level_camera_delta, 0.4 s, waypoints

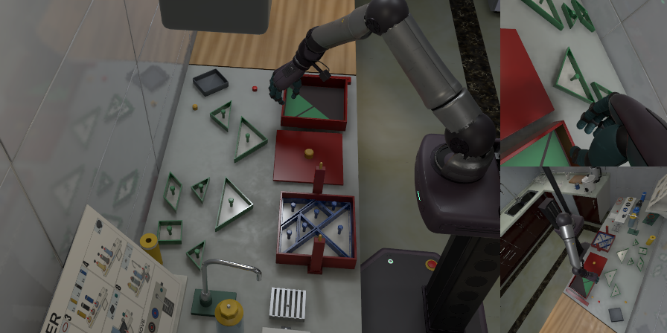R 115 1253 1349, 8 98 20, -93 15 -35, 26, tips 15 26 125, 21 67 126, 4 68 125, -12 68 122, -28 70 109. Base. Camera 1363, 0 76 65, 100 0 0

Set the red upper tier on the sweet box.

R494503565488535485501t500500500i500500500m500500500r500501500l500500500
